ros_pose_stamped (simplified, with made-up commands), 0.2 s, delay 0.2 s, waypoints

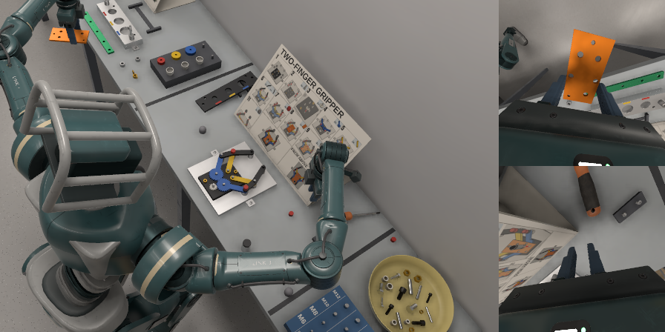R 513 -310 905, 1 0 -100, -71 -70 0, 22. L 414 644 920, -1 0 -100, 74 68 0, 58. Base. Camera -166 -464 1995, 47 27 -84, 65 -75 13
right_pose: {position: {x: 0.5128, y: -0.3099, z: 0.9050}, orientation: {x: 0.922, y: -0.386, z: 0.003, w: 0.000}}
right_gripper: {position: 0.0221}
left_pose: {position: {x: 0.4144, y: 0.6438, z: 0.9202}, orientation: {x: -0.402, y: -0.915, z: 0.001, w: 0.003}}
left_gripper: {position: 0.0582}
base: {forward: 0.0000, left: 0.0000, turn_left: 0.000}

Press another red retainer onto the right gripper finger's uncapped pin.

right_pose: {position: {x: 0.4722, y: -0.2958, z: 0.8488}, orientation: {x: 0.922, y: -0.386, z: 0.003, w: 0.000}}
right_gripper: {position: 0.0278}
left_pose: {position: {x: 0.4140, y: 0.6439, z: 0.9208}, orientation: {x: -0.399, y: -0.917, z: 0.003, w: -0.002}}
left_gripper: {position: 0.0482}
base: {forward: 0.0002, left: -0.0003, turn_left: 0.000}
